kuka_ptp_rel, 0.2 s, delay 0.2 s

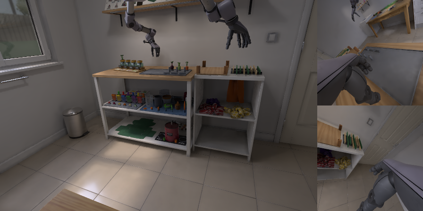R joints -42 68 107 27 -23 42, 354 -517 1131, 0 0 -100, 100 0 0, 96, tips 15 -12 123, 26 105 124, 5 106 125, -16 106 122, -40 102 103. L joints -1 44 69 84 -80 -103, 321 496 1021, 0 0 -100, -18 98 0, 61, tips 15 -9 124, 24 -85 126, 5 -85 125, -11 -40 66, -27 -38 60. Torso joints 784. Base. Camera -519 -1252 1206, 40 84 -37, 89 -45 -6

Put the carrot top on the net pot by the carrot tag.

R: PTP_REL {A1 0.05, A2 -0.03, A3 0.00, A4 0.06, A5 -0.04, A6 -0.08}
L: PTP_REL {A1 1.01, A2 -6.02, A3 4.00, A4 -8.02, A5 3.79, A6 11.39}
L: GRIP(53.4)
L: SET_thumb({thumb_x 0.1, thumb_y 0.6, thumb_z 0.0})
L: SET_index({index_x -0.2, index_y -1.5, index_z 0.0})
L: SET_middle({middle_x 0.0, middle_y -1.2, middle_z 0.0})
